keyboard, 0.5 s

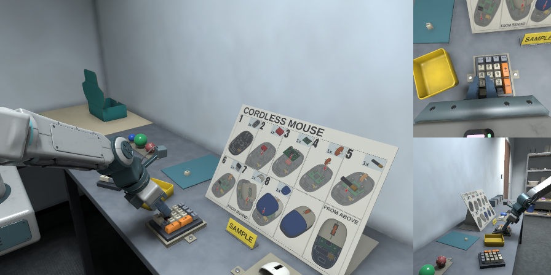R -114 459 634, 39 86 34, 65 0 -76, 14. Camera 505, 0 38 93, 100 1 0

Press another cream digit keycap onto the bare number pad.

> f12 x5
